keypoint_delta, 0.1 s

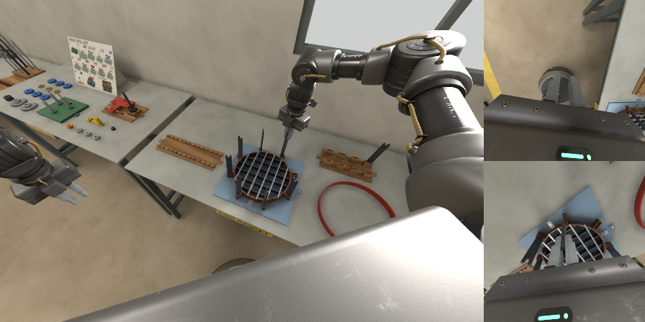R 197 514 523, -1 100 0, 69 0 -72, 6. L -493 471 220, 0 100 0, 63 0 78, 18. Base. Head -15 53. Camera 693, 0 80 60, 100 0 0

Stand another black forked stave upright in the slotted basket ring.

R500501500504500496496499504 L500500500 B500500500
